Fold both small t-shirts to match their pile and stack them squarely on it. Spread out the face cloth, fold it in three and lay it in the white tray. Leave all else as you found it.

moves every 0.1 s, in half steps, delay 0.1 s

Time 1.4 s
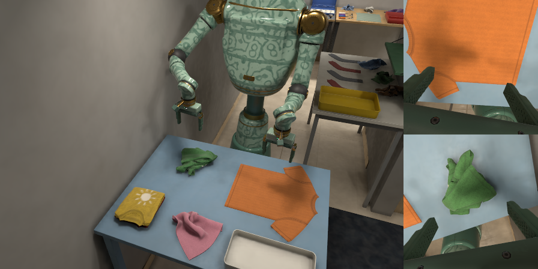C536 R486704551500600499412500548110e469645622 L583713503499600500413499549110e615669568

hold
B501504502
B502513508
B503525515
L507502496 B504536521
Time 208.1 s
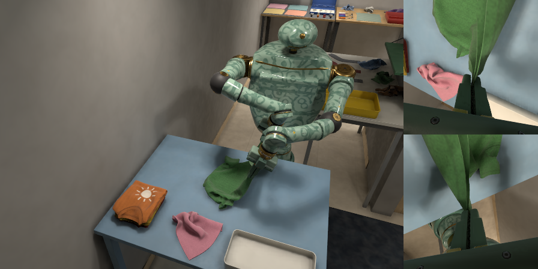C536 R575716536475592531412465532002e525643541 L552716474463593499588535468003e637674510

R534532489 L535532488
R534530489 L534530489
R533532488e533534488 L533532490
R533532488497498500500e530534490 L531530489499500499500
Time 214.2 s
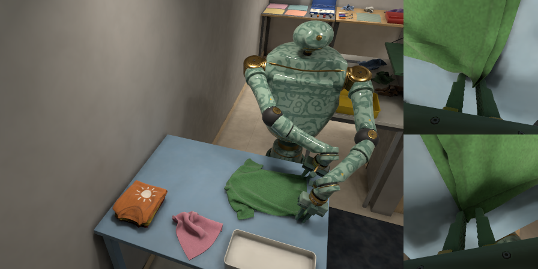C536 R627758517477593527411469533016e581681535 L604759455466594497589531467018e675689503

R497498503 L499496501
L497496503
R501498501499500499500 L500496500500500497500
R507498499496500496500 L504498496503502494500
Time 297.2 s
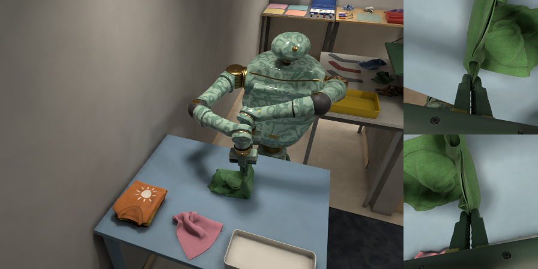C536 R549726489512599498596488475005e496677547 L556726520512599497404512525004e618649509

R560498478499492501500 L551500481500492497500 B501487480
R562500478500492500500 L552500479501492499500 B501486479
R565500478499492499500 L555498479500490500500 B500486478
R565498478499492499500 L555498479499490499500 B500486478
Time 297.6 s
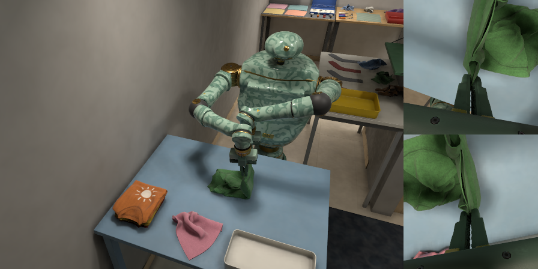C536 R549726489512599497596488475005e498677548 L556726520512599497404512525004e616646505

R565498478500492500500 L555498482501492499500 B501486478
R562498478500490500500 L554500481501492499500 B501486478
R560500478497492500500 L551500481499490499500 B501486479
R555498479497492500500 L547498482499492499500 B501487481
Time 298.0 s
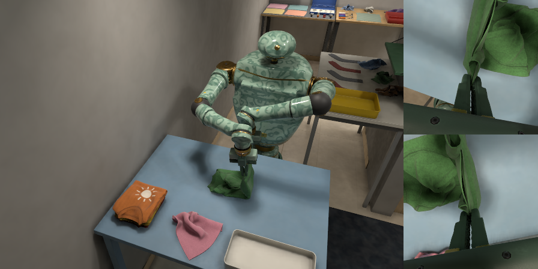C536 R549726489512599498596488476005e500677550 L556725520512599497404512525004e614643501

R550498482500492500500 L543498483501494499500e541500482 B500489483
R545498483500494500500 L540500486501494499500e538502485 B500490485
R540498486 L534500489500494500500 B500492487
R530498490497496500500 L523498492499496499500 B500494489
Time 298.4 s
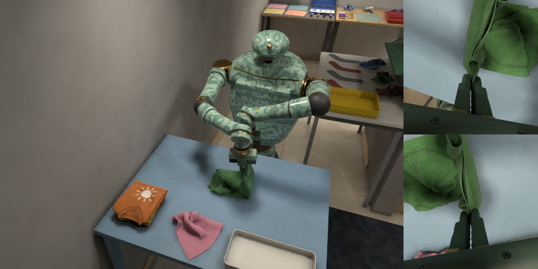C536 R548726489512599498596488476005e503677552 L556725521512599497404512525004e612643499

R521498493 L518498493499498499500 B501495492
R514500494500498500500 L513500496500498500500 B501497495
R506500497
hold
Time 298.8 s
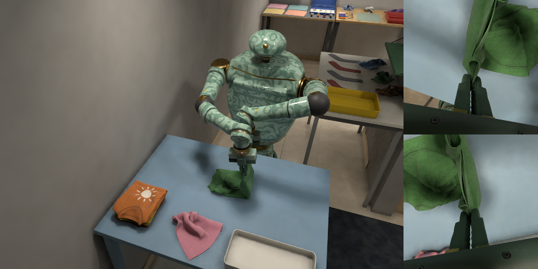C536 R548726489512599497596487475005e505676553 L556725521512599497404513525004e612642498

L501498501
hold
hold
hold
hold
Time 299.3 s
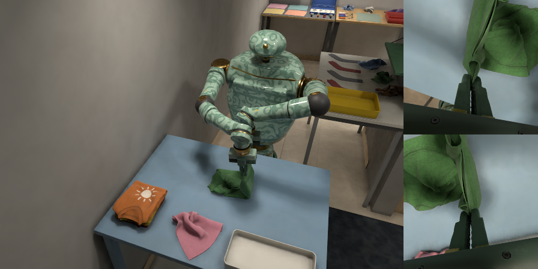C536 R548725489512599497596488475005e505676553 L556725521512599497404512525004e612642498

R497500503 L497500503
R493500504499500499500 L490500504499500499500
R486500506500500497500 L484500507
R479502507500500494500 L480502508497500497500
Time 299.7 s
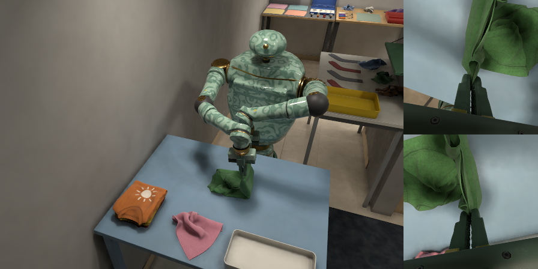C536 R546726490513599497596487475005e503677554 L554726521513599496404513525004e609642499

R476506510500500494500 L476506507497500497500
R472508511500500494500 L470508510497500497500
R466512511499500493500 L467512512496502496500
R465516512499500493500 L465516512494502497500
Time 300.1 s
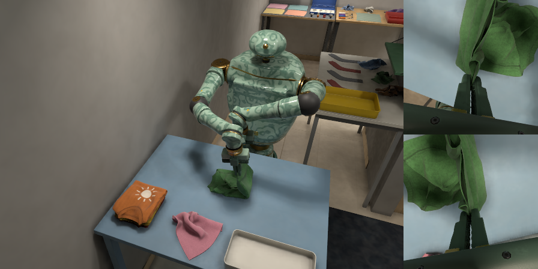C536 R540728492518598496595482475005e496680557 L548728523516599494405517525004e600643502

R463520511500500492500 L463518511494500497500
R463522511499500490500 L463520511496500496500
R465526512499498490500 L465526512494502494500
R465530512499498490500 L465530512493502496500
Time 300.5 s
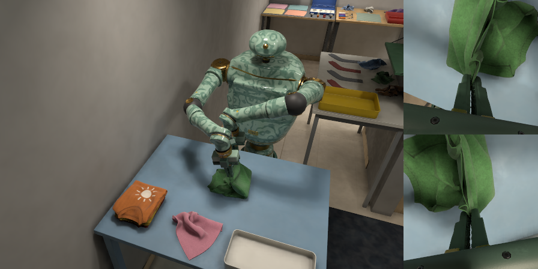C536 R532733494524597496594475476005e488685562 L539733525520598490406521525004e590647507

R469532511499500490500 L467532510493500496500
R473534510499500490500 L473536510494500494500
R476536510500500492500 L477536508494502497500
R479538507500500492500 L482536507494502497500
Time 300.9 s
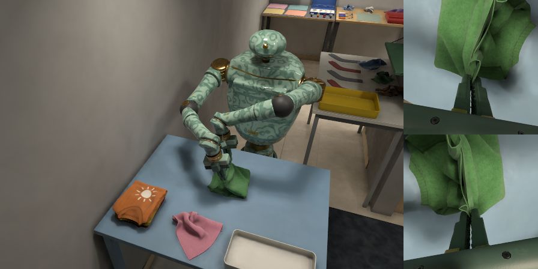C536 R526740496531595496592469477005e485690566 L534740527523596486407526524004e582652511

R486536506499500493500 L486536506496502496500e477544514
R489534506497500491500 L489536503496500496500e484548510
R490534504499500493500 L491532503494500497500e487542510
R494530503499500493500 L494528503494502497500e491538508
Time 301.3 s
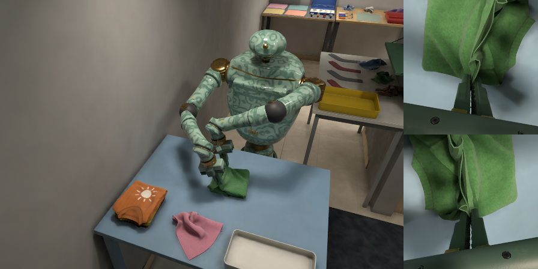C536 R522748497537593495590463477005e484696569 L530748528526595483408530524004e577661515

R499524501 L497524503e494534506
R499518501499500496500 L499520501497500497500e499526504
R501514501 L500514500
R500508500 L501508501
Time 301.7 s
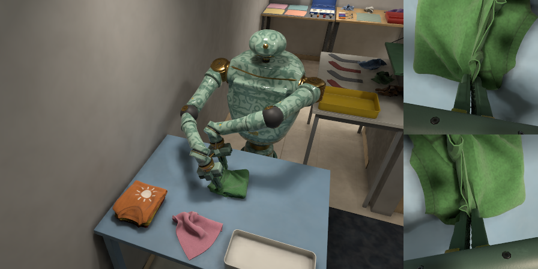C536 R522753497540591495589460477005e485699571 L529753528528594481408532524004e575669517

R500502500
hold
hold
R501500501 L503500500499500499500
R504500501 L507500499
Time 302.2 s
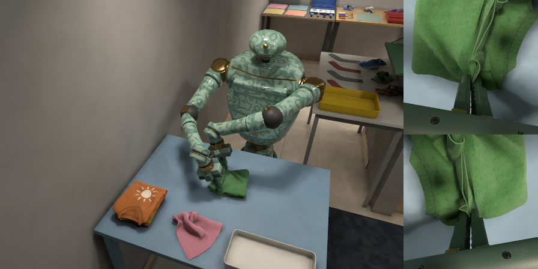C536 R522754497540591495589460477005e485700571 L530754528528594480408532524004e575669517

R507500499 L510500499
R509502497 L513502496
R509502497 L513502496
R509502497 L514502497
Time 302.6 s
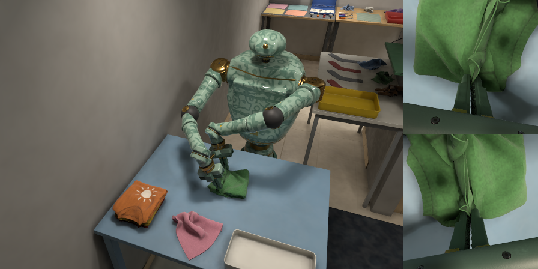C536 R523754496540591495589460477005e486700570 L531754527528594480409533524004e576669516

R507502499 L511502500
L507500499
L504500499
hold
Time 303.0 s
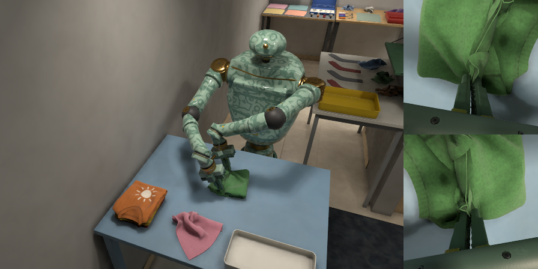C536 R524755496540591495589460477005e487700570 L534755527528594480409533524004e577669514

hold
hold
L497498503
R496498501 L493498504
R493498501 L489500506
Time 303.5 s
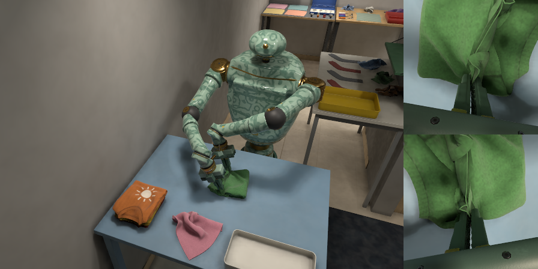C536 R524755496540591495589460477005e487700570 L534755527528594480409533524004e577669514

R491500503 L487500504
R494500503 L487498504
R497498503 L491498503
R499498501 L496500501
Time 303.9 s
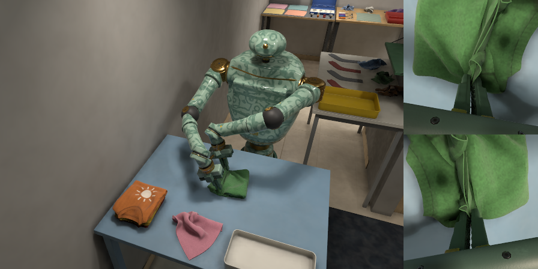C536 R522755496540591495589460477005e486700570 L531755528529594480409533524004e576670516

hold
hold
hold
R508496500501500499519 L510496499500500500520
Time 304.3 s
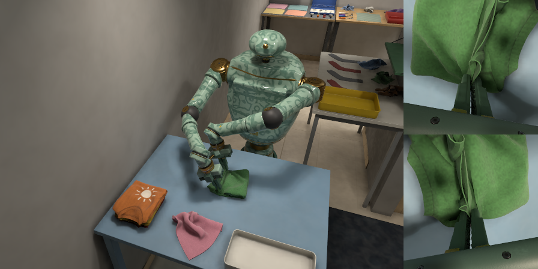C536 R522755496540591495589460477005e486700570 L530755528528594480409533524004e575670517

R514492497 L517492497
R511494497 L514494497
R506496500
hold
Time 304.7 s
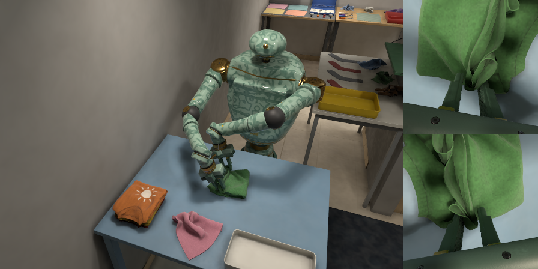C536 R524754496541591495588459477024e487700570 L533754527528594480409533524024e577669515

hold
R500500500
hold
hold
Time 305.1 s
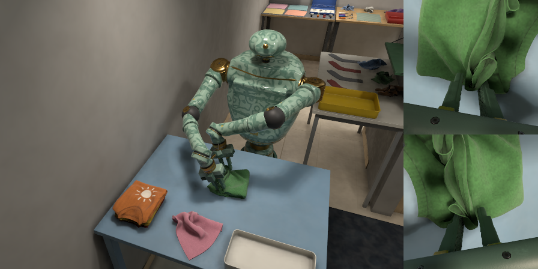C536 R524754496541591495588459477024e487699570 L533754527528594480409533524024e577669515

R499498501500500503500 L496500501500500503500
R494500503500500506500 L494500503501500504500
R490500504501500507500 L490500504501500507500
R486500506504500510500 L486500503501500510500
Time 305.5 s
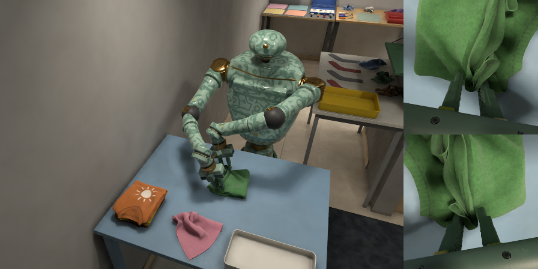C536 R523754496538592495590462477024e486699570 L531754528526595481408531524024e577669515

R482500504504500513500 L483500506503500511500
R480500506504500516500 L480500506503500514500
R480500508506500517500 L479500507504500516500
R479500507504500518500 L480500508504500516500
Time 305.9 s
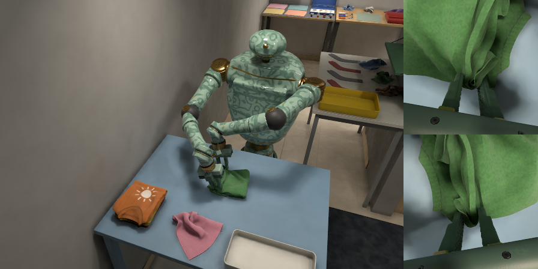C536 R518754497527596499593474476024e486697568 L527754529516597483405520524024e579669513

R480500506504500518500 L483500506503500514500
R483500506504500516500 L484500504504500513500
R489500506504500513500 L486500506504500513500
R491498503504500513503 L490500504504500510500
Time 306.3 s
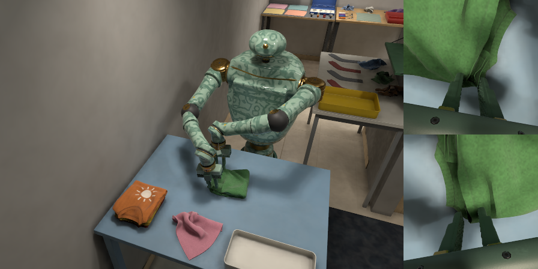C536 R515755498516599501596485475024e486695568 L523755530507599485404511525024e580670512

R496490501503500511500 L496492501504500507500
R499482501501500510503 L497480500503500506505
R499468501501500510500 L497468503503500506500
R499458501501500510503 L499460501504500504507
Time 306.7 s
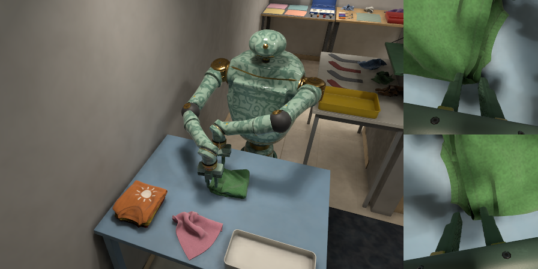C536 R513751498507600503597494475029e487692566 L522751530501599488403504525029e583668509

R500454503501500507500 L500454500504500504500
R499456501500500506500e492466491 L499456501504500504500
R500466500500500506500e494472494 L499466501503500503500
R499476501 L500476503
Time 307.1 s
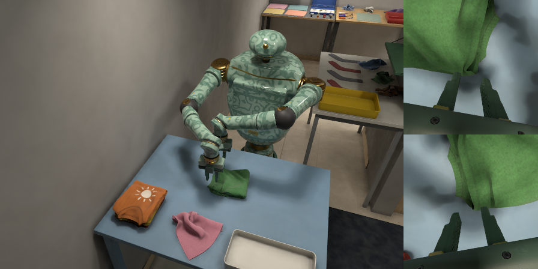C536 R513743499502600503597499475032e485687565 L522742530498600491403500525032e585664507

R501486501 L500486500
hold
hold
L501500501
hold
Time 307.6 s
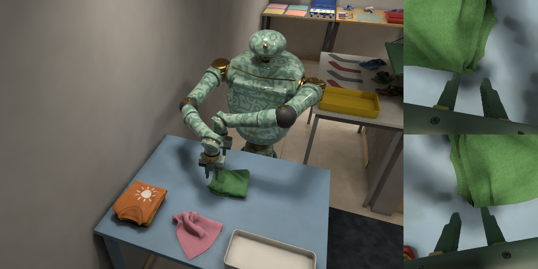C536 R513740499501600503597500475032e485685564 L521740530498600491403500525032e586662507

R506500500 L506500500501500501500
R513500499501498501503 L511500497501500501503
R524500499 L521500493501498501500
R534500500500498503500 L530502493
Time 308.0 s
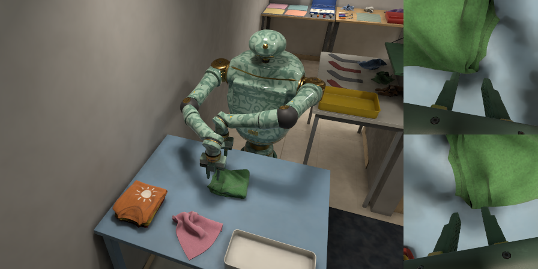C536 R515741499501600504597500475035e486685564 L523740530497600492403499525035e587662506

R541502499500498503500 L537502492501498501500
R547502499500498503500 L541502488503498503500
R551502498501498504500 L545502486503498503500
R554502495501496504500 L548504486501498501503
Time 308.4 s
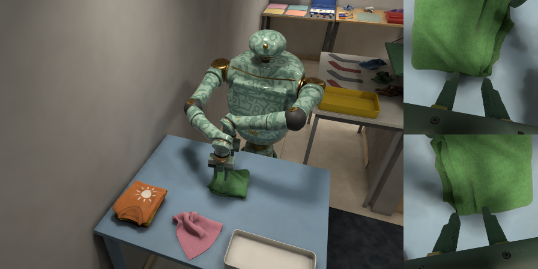C536 R524741498498600504597503477035e490685561 L532741527495600493403497523035e594661501

R554504495500498503503 L547504488501496501500
R551504495500498503500 L545504486
R547504493 L543504486501498501500
R542506492 L540506486
